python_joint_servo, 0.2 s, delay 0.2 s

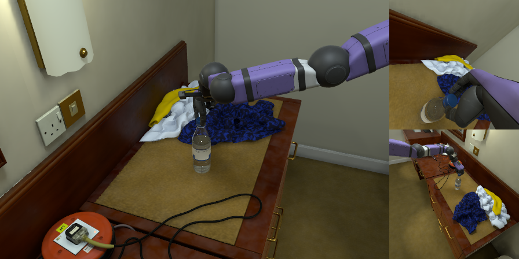R joints 14 57 29 74 -52 7, 578 -329 221, 1 0 -100, -5 -100 0, 27, tips 14 25 121, 24 67 123, 6 68 122, -8 29 64, -17 31 57. Torso joints 359. Base. Camera 798 565 823, -18 -80 -57, -97 24 -3
arm.servo_j([0.237, 0.997, 0.512, 1.287, -0.909, 0.114])
arm.gripper.move(0.027)
arm.move_thumb(0.014, 0.025, 0.121)
arm.move_index(0.024, 0.067, 0.123)
arm.move_middle(0.006, 0.068, 0.122)
arm.move_ring(-0.008, 0.029, 0.064)
arm.move_little(-0.017, 0.031, 0.057)
torso.move(0.359)
base.move(0.000, 0.000, 0.000)

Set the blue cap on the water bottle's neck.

arm.servo_j([0.255, 0.869, 0.791, 1.272, -0.956, -0.126])
arm.gripper.move(0.045)
arm.move_thumb(0.014, 0.017, 0.122)
arm.move_index(0.024, 0.077, 0.123)
arm.move_middle(0.006, 0.078, 0.122)
arm.move_ring(-0.007, 0.029, 0.067)
arm.move_little(-0.018, 0.031, 0.062)
